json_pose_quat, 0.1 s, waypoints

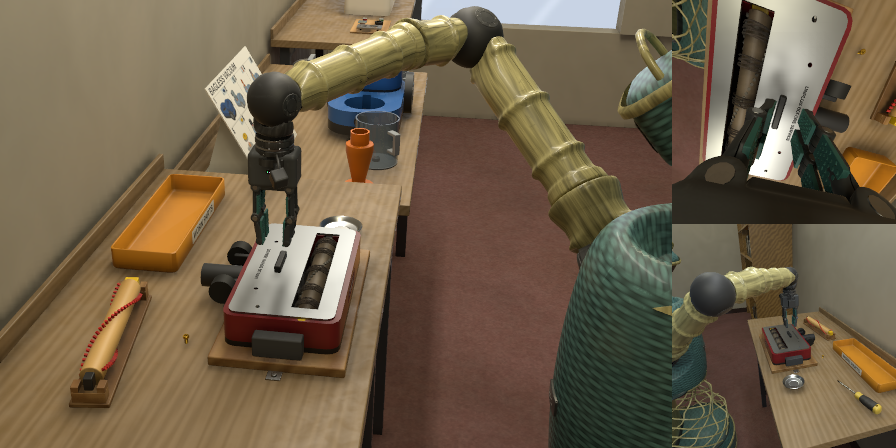R 663 -195 105, 0 1 -100, 100 -3 0, 32. Camera 432 1051 744, 9 -89 -44, -99 -11 2
{"arm": {"position": [0.663, -0.195, 0.105], "rotation": [0.002, -0.716, -0.698, -0.005], "gripper": 0.032}}

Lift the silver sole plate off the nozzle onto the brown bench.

{"arm": {"position": [0.657, -0.201, 0.094], "rotation": [0.003, -0.716, -0.699, -0.001]}}
